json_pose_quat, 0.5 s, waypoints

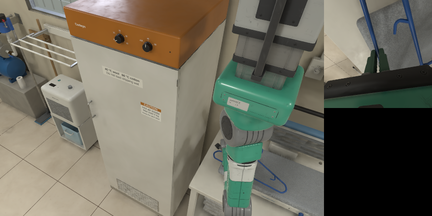R 317 17 63, 23 -20 -95, 96 -8 25, 7. Base. Camera -560 -44 1232, 63 37 -68, 51 -86 0
{"arm": {"position": [0.317, 0.017, 0.063], "rotation": [0.153, 0.735, 0.660, 0.021], "gripper": 0.007}, "base": [0.000, 0.000, 0.000]}

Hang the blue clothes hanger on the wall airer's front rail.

{"arm": {"position": [0.154, 0.113, 0.102], "rotation": [0.372, 0.680, 0.582, 0.247], "gripper": 0.000}}
